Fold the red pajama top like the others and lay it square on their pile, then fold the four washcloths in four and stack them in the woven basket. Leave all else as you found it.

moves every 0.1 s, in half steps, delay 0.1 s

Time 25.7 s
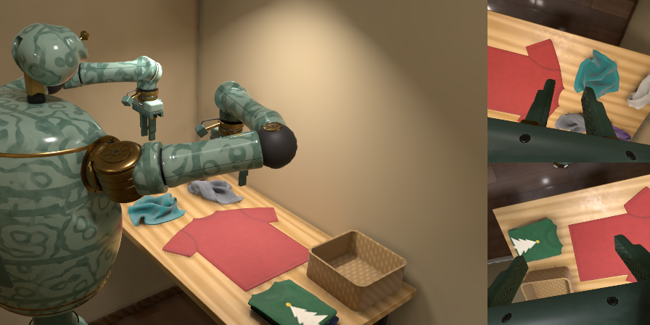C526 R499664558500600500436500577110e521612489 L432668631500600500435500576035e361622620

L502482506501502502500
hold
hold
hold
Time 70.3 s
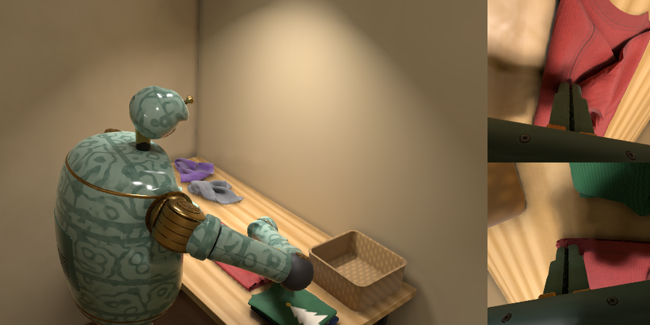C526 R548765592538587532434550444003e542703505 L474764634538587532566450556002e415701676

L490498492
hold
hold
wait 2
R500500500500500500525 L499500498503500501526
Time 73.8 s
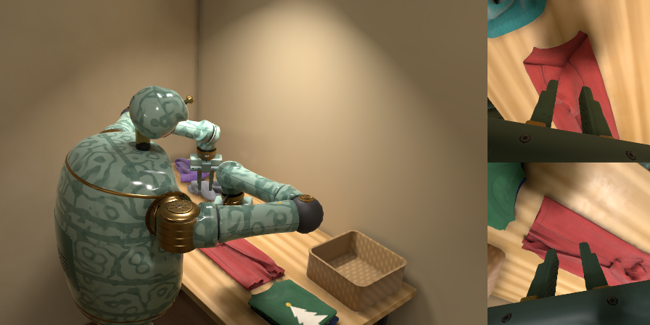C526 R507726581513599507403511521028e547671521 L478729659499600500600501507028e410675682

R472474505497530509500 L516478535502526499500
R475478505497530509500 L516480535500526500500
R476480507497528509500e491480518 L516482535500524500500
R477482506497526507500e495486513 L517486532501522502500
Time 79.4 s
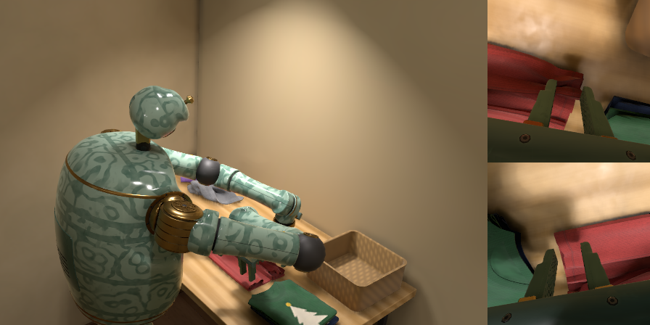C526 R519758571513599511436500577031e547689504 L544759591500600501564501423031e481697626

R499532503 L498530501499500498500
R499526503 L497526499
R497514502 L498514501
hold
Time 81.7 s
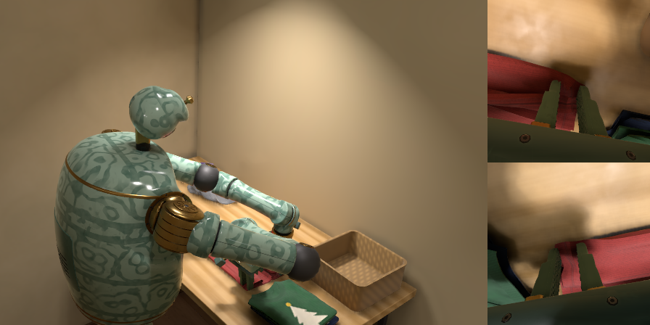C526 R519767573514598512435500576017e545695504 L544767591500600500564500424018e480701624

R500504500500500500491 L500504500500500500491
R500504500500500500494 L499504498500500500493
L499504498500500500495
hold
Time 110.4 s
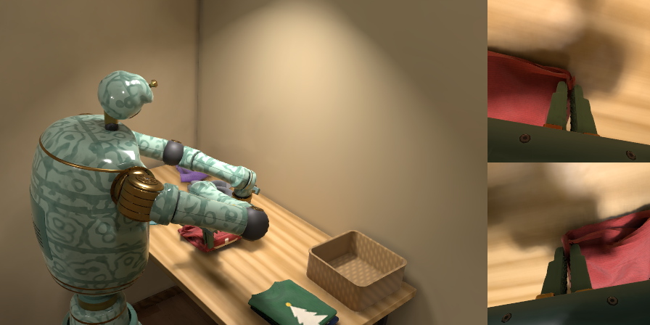C526 R487760616513598512435500576006e516695547 L511759635500600500564500424006e447700670

R491448508 L489448512499500503500
R488448511 L487448516
R486448515 L485448517
R484448518 L484448518
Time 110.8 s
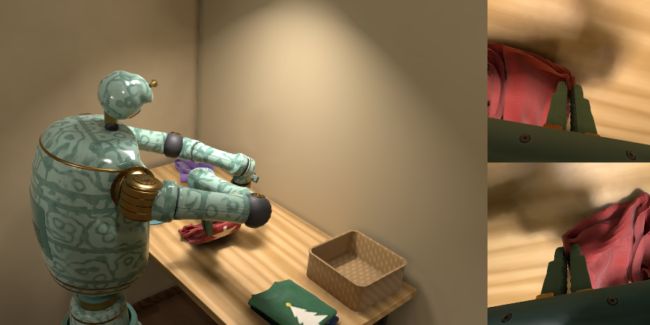C526 R485748618514599511435501576006e517686552 L509748638500600500564500424006e446694675

R480450521 L482448520
R480450524 L480448521
R480450524 L480448524
R479450522e489466530 L480448524
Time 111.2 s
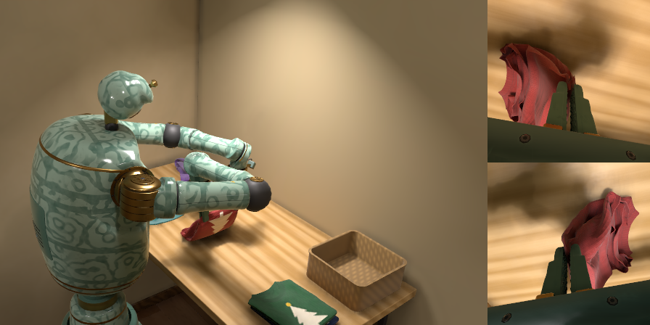C526 R481737622513599511435501576006e517677558 L505737642500600500564500423006e444687681

R479450522e489466527 L479450522
R479450522e488462528 L479450522
R480450521e486460526 L479448522
R480448521e484462526 L480448521
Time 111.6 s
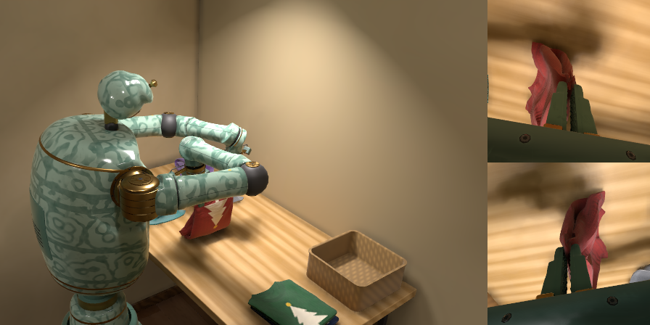C526 R476726627513599511435500576006e514669565 L500726648500600500564500423006e441680688

R477448520 L480450521
R479450522 L479450519
R480450521 L477450520
R479450519 L479450519
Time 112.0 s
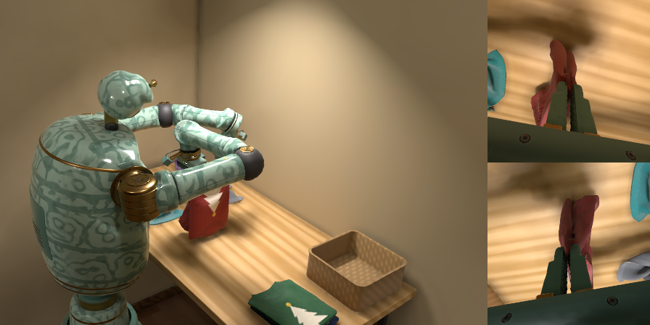C526 R471714632513599511435500576006e510660570 L496714652500600500564500424006e437672692

R478454517 L481452518
R480458516 L481456518
R484460516 L481460515
R486466515e486484512 L485466513
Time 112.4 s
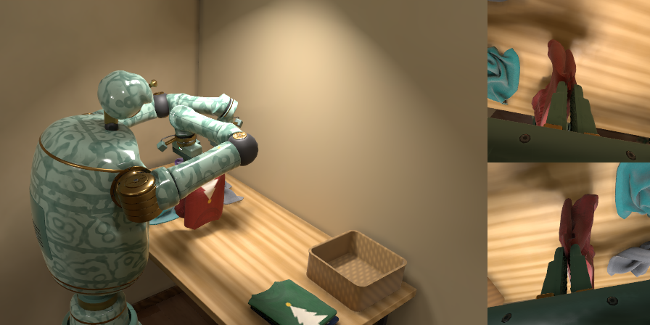C526 R467704637513599511435500576006e506651574 L491704657499600500564500423006e433664696

R487472509 L488470511
R488478508 L490476507
R490482507 L492482506
R495488503 L493490505
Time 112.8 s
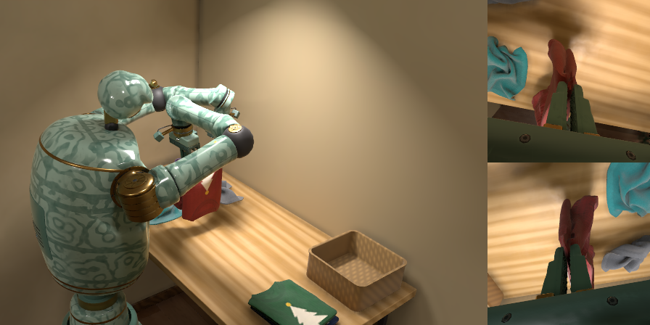C526 R464698639513599511435500576006e503647577 L489697659499600500564500423006e430659697

hold
hold
hold
hold
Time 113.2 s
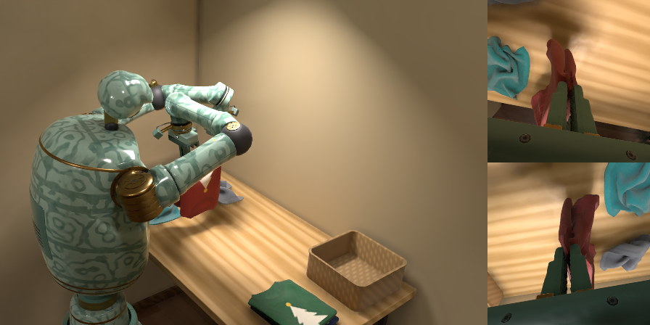C526 R463696640513599511435500576006e502646577 L488696660499600500564500423006e429658698

hold
hold
hold
hold
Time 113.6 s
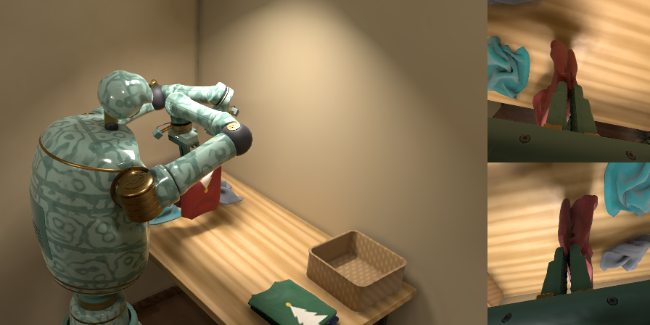C526 R463696640513599511435500576006e502646577 L488696660499600500564500423006e429658698

hold
L500498500
hold
hold
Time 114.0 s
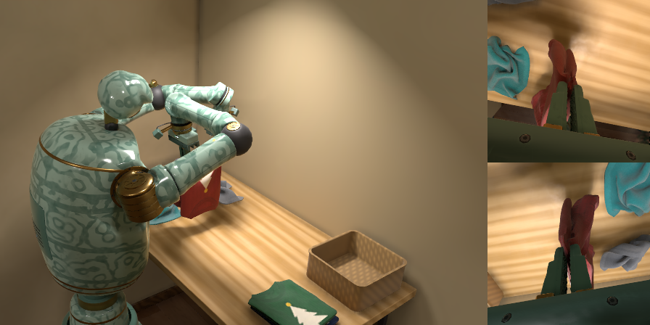C526 R463696640513599511435500576006e502646577 L488696660499600500564500423006e429658698

hold
hold
hold
hold
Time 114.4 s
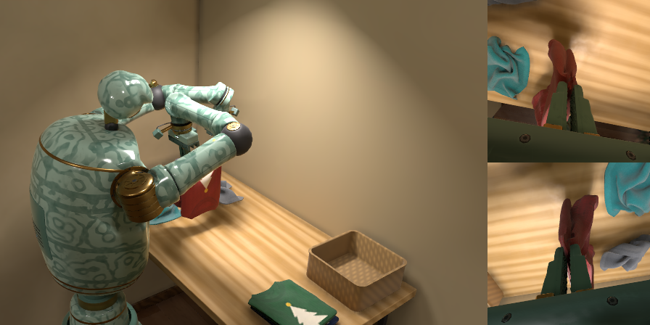C526 R463696640513599511435500576006e502646577 L488696660499600500564500423006e429658698

hold
hold
hold
hold
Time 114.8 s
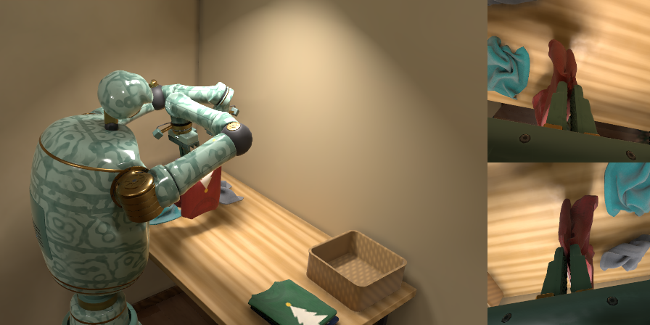C526 R463696640513599511435500576006e502646577 L488696660499600500564500423006e429658698

R501498497500496500500 L497498499500496500500
R502498496500492500500 L494498502500492500500
R503498493500490500500 L493498505500488500500
R503498493500488500500 L493498505500486500500
R503496493500486500500 L492498503500486500500
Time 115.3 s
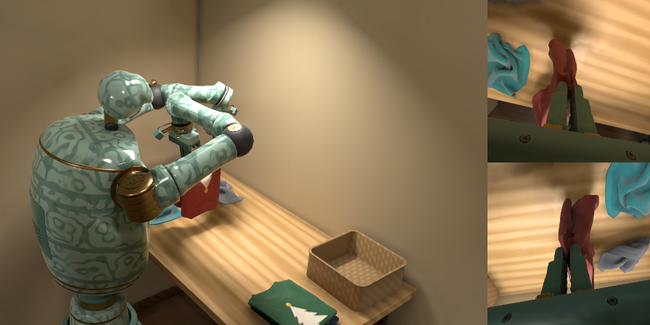C526 R464696639512599511432500573006e503647576 L487696660499600500569500427006e428658698

R504496492500484500500 L491496504502484499500
R506498491500482500500 L490496507502482499500
R506498491500480500500 L490498507500480500500
R507498493500478500500 L489498505500478500500
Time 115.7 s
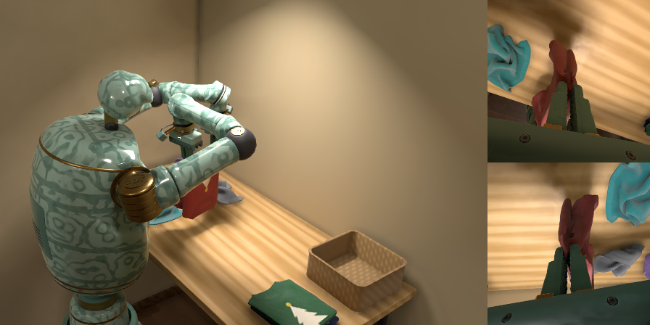C526 R465696637511599513423500564006e505649574 L485695662500600500577500436006e426656699

R507498493500476500500e513522491 L487498506500476500500
R509498492500476500500e513524491 L486498507500476500500
R510498493502474499500 L486498507501474502500
R511500495501472502500 L484498508501472502500
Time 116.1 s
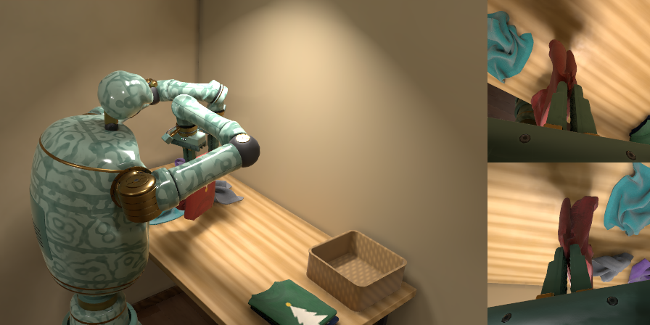C526 R467695636508599514413500549006e508653572 L483696663500600500587500451006e423654701

R511500495501470502500 L482500505499470503500
R511500495500470500500 L480500506500470500500
R512498497502468499500 L478498507501468502500
R512498499503466501500e510534490 L476498504501468502500
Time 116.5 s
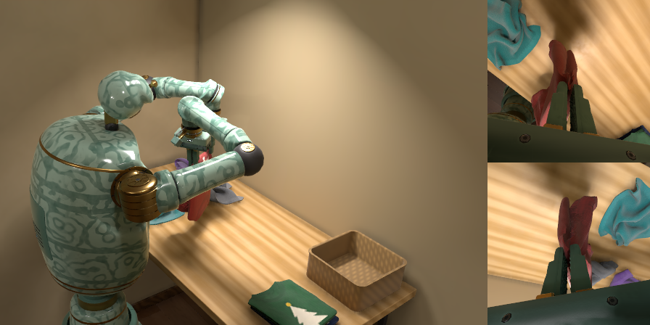C526 R470696635504599516404499529006e511658569 L479696665499600500596501472006e419652703

R512498499501468502500e507534495 L478498503501468502500
R513500501501468502500 L478498503501466502500
R513500501503466501500 L476498504503466501500
R512498504503466501500 L475498502503468501500
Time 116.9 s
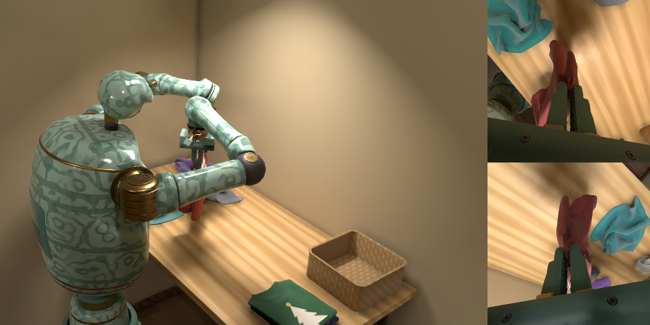C526 R473696635499598518400498503006e512665568 L474695666498600500600502497006e414649704

R511498505503468501500 L476498500503468501500
R509498506503468501500 L476500500503466501500
R510500508504468499500e498528504 L474498498503466501500
R510500510504468499500e496530508 L474498498503468501500
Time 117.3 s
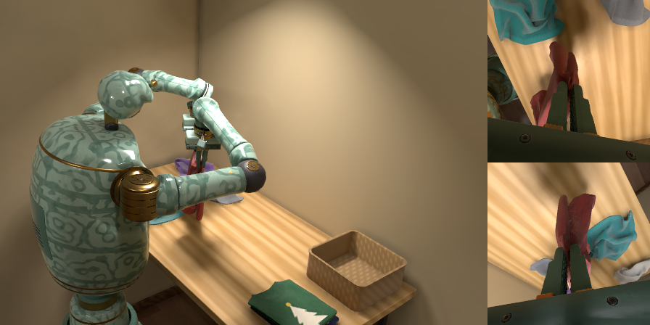C526 R476695636494598518403498478006e513670567 L469696666498600502597502523006e410646705

R510498510504466499500e494524509 L476498497503468501500
R508498512504466499500e492520510 L475500495504468502500
R506498513504468499500e491520511 L475498495504468502500
R505498514504468499500 L474498494503466501500
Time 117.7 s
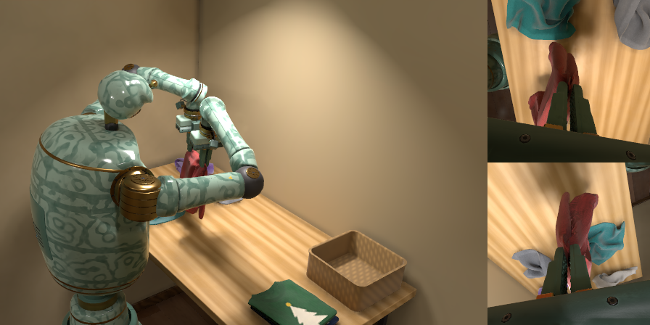C526 R478695638489598519412499453006e512676569 L463696666497600504588501547006e406642705

R505500514504468499500 L476498492504466499500
R504500517507468500500 L477500494504468499500
R502498518507466500500 L477500491506468501500
R501498519506466498500e492502513 L477498491507466500500
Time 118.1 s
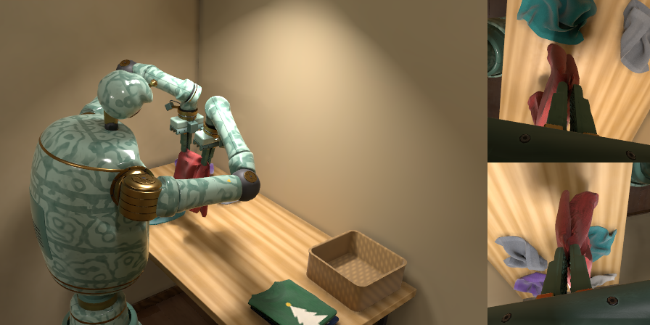C526 R479696642484597519426501433006e509680572 L458696665496600506574499568006e402639704

R499498520506468498500 L477498491507466500500
R499498520507468500500 L477498491506468498500
R497498521509468499500 L479498490506468498500
R496500522509468499500e489502515 L480498489507468500500
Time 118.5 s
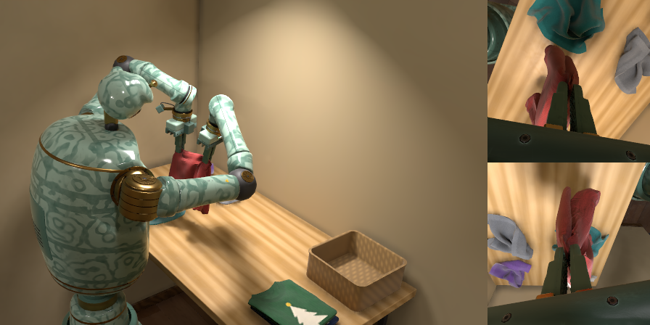C526 R480695646479596518446504416006e507681576 L453696663494599510554495584006e400634703

R496500522509468499500e489500515 L480498489507468500500
R494498523511468498500e487500516 L480498489509468499500
R490498524511468498500e485500517 L480500489509468499500
R490498524511468498500e482502520 L482500488508468497500
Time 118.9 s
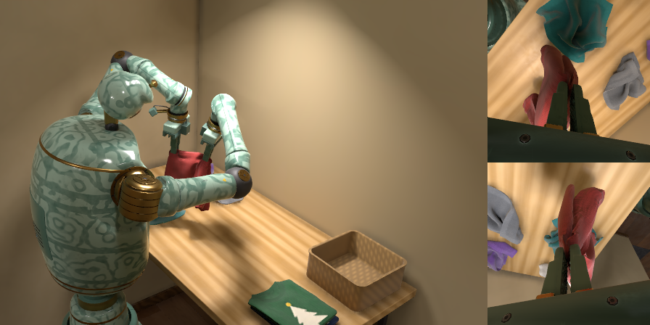C526 R479696651476595519469511406006e504681580 L449695661492599514531489594006e400629700

R490498524511468498500e482500520 L482498488508468497500
R488498525511468498500e484496518 L483498490511468498500
R486498526512468497500e485494517 L485498489511468498500
R484498526512468497500e484496516 L485498489511468498500
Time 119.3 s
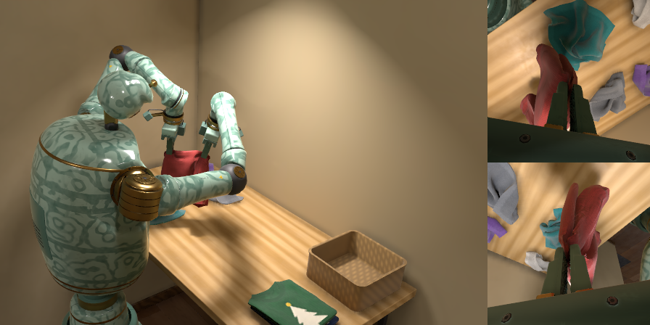C526 R476695657473594519493518402006e500681584 L445696659490598519507481598006e400623696

R483498524512470497500e482500517 L486498490511468498500
R483498524512472497500e481500518 L489500491511470498500
R483500524512472497500e485496513 L489500491512472497500e513486484
R481500522513472498500e490490510 L490498492512474497500e513494491
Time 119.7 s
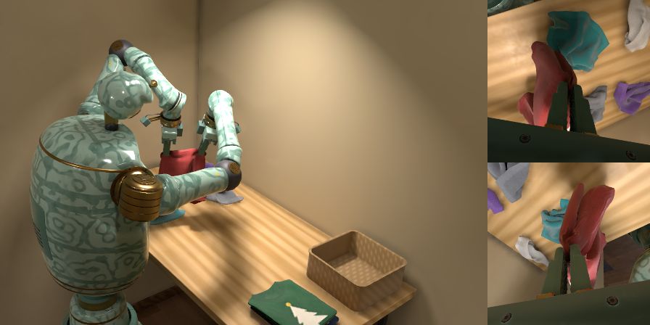C526 R473696663470593520517526405006e496680588 L442696657486596524483474595005e401617690

R483498521512474497500e490492510 L490498492511476498500e511492488
R482498520512478497500e486496512 L493500493509476496500e511492488
R481498518511478498500e490496510 L494500495509478496500e512496492
R481498515511480498500e491492508 L492498496511480498500e512494489
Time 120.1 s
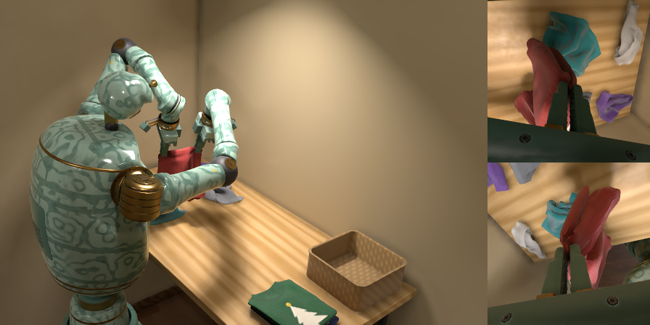C526 R469696668468592522536533413006e493678591 L440696655483594530464466587005e404615687

R483500514511482498500e492498506 L493498497509482499500
R485498513511484498500e491498508 L495498496508484497500
R486498512508484497500e493498507 L495500496508484497500e509494489
R486498512508486497500e493496505 L495500496508486497500
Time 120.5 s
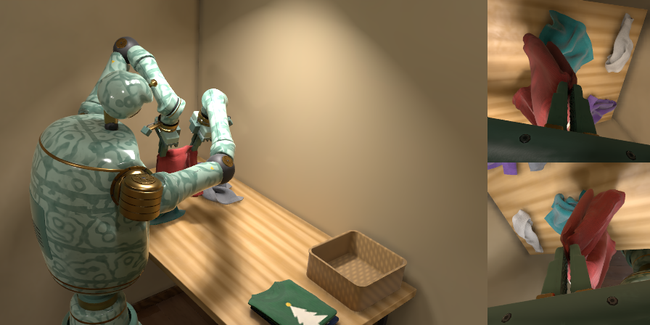C526 R465696671467591524549538421006e491677593 L439695654481592534451461578005e406613684

R488500511508488497500e495494503 L498500497506488498500e509500496
R490498507506490498500e497494502 L498498497506490498500
R492498506504492499500e498494501 L496498498503490498500
R494500502503494501500 L496498498502494499500
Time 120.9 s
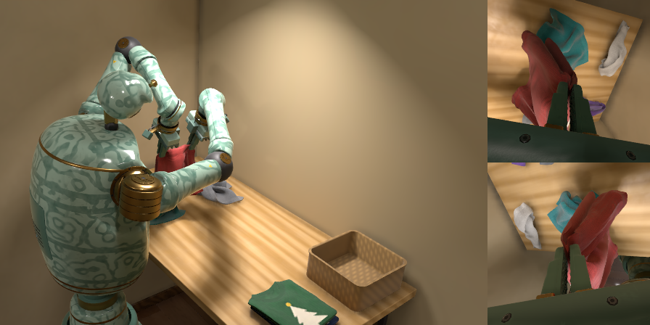C526 R463696674466591525557541429006e490676594 L438696654479591536443458571005e408613683

R496500501
hold
R500498500
L500500500
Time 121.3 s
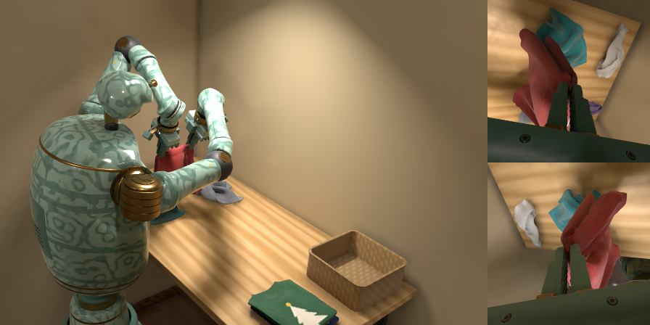C526 R462696674465590525558542431006e489676594 L438695654478591536441458569005e408612682

hold
hold
hold
hold
